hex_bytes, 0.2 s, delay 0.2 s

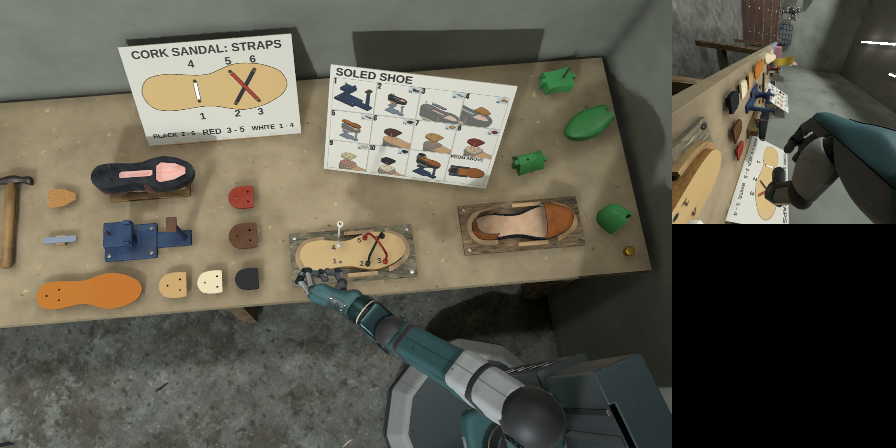R -38 1335 288, -23 50 83, -94 -33 -6, 15, tips 17 26 107, 17 68 108, 6 43 74. Base. Camera 1482, 0 96 28, 100 0 0

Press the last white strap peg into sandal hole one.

8008008008008008009CB8077168AC7EB9078AB800800800800800800
